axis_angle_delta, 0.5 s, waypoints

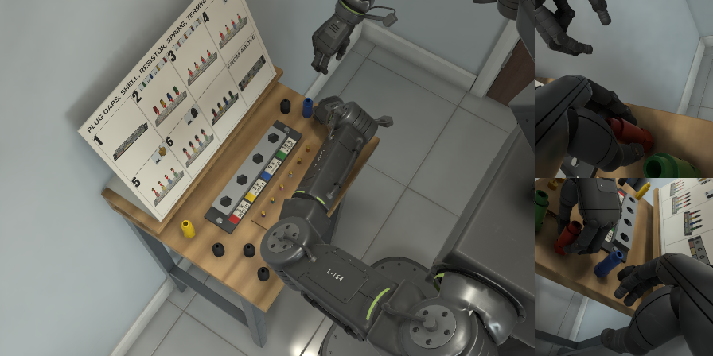R 511 -290 83, 0 0 -100, 25 97 0, 34, tips 13 16 104, 20 63 105, 5 63 105, -8 34 55, -18 33 50. L 436 -188 31, 0 -1 -100, -80 60 0, 16, tips 13 -24 104, 20 -53 105, 5 -53 105, -8 -34 55, -18 -33 50. Base. Camera 187 399 1189, 24 -32 -92, -83 -56 -2

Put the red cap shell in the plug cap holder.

right position: -0.1 1.5 1.5; gripper: 3.5; thumb: 0.0 -0.1 0.0; index: 0.0 0.0 0.0; middle: 0.0 0.0 0.0; ring: 0.0 0.0 0.0; little: 0.0 0.0 0.0
left position: 0.0 0.0 4.5; gripper: 0.1; thumb: 0.1 -0.9 -0.3; index: -0.1 0.4 -0.1; middle: 0.0 0.3 -0.2; ring: 0.0 0.0 -0.4; little: 0.1 0.0 -0.3
base: 0.0 0.0 0.0
